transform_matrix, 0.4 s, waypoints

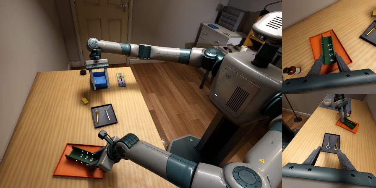R 709 -393 933, -2 67 -75, 100 2 0, 70. L 828 -10 831, 48 -38 -79, -62 -78 -1, 50. Camera 815 354 1520, -35 -68 -64, -92 37 10
right matrix: -0.011 1.000 -0.015 0.709 0.747 0.018 0.665 -0.393 0.665 -0.004 -0.747 0.933; gripper: 0.070
left matrix: 0.617 -0.624 0.480 0.828 -0.498 -0.781 -0.377 -0.010 0.610 -0.006 -0.792 0.831; gripper: 0.050

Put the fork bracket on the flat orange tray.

left matrix: 0.617 -0.624 0.480 0.827 -0.498 -0.782 -0.376 -0.010 0.610 -0.007 -0.793 0.834; gripper: 0.061
